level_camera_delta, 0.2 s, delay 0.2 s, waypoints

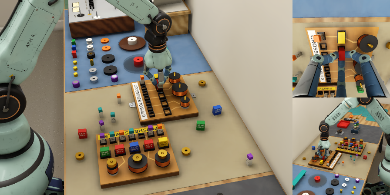R 9 754 1015, 1 100 6, 94 2 -34, 11, tips 0 -13 146, 14 8 146, -9 6 145. Base. Camera 809, -3 63 78, 100 5 0

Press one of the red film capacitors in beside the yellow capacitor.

R500510501500500500507t501525485i470479475m526485479 B501500500
